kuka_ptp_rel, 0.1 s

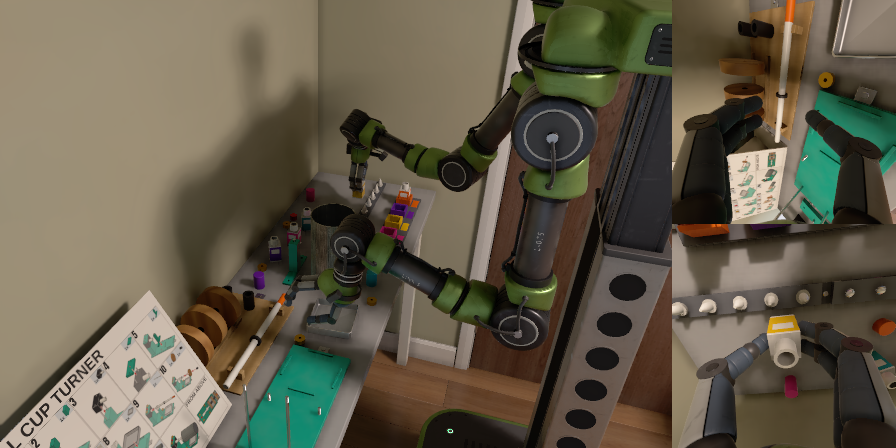R joints 20 21 80 -37 -86 -111, 563 -467 889, 1 1 -100, 1 100 1, 27, tips 0 -22 145, 12 22 146, -12 22 146. L joints -3 -8 119 0 -106 3, 507 201 928, 71 0 -71, -71 0 -71, 47, tips 0 33 145, 12 -31 147, -12 -31 147. Torso joints 684. Base. Camera 157 1104 1751, 25 -81 -53, -95 -30 2

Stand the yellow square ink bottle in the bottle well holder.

R: PTP_REL {A1 -0.48, A2 -3.52, A3 5.48, A4 -0.16, A5 -1.85, A6 -0.81}
R: GRIP(11.9)
L: GRIP(47.4)
